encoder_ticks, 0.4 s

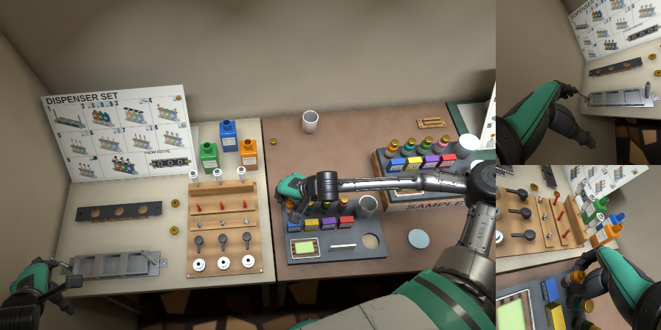R joints 96 73 -107 123 58 -52 47, 451 -226 82, -9 -2 -100, 96 26 -9, 21, tips 15 29 124, 24 64 125, 6 67 125, -10 43 56, -22 42 51. L joints 75 76 -58 106 71 -70 29, 534 357 240, 1 0 -100, -100 0 -1, 96, tips 15 12 123, 21 -106 124, 4 -106 125, -13 -107 122, -28 -104 102. Torso joints 271. Base. Camera 133 65 1056, 44 -24 -87, -55 -83 -6
3137,2880,835,3449,2704,1458,2581,21,15,29,124,24,64,125,6,67,125,-10,43,56,-22,42,51,2905,2911,1393,3251,2856,1247,2382,96,15,12,123,21,-106,124,4,-106,125,-13,-107,122,-28,-104,102,271,0,0,2048

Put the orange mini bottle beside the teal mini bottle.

3103,2923,825,3491,2591,1516,2641,6,15,38,122,23,61,124,6,61,123,-11,42,56,-22,42,51,2905,2911,1393,3251,2856,1247,2381,96,15,12,123,21,-106,124,4,-106,125,-13,-107,122,-28,-104,102,271,0,0,2048
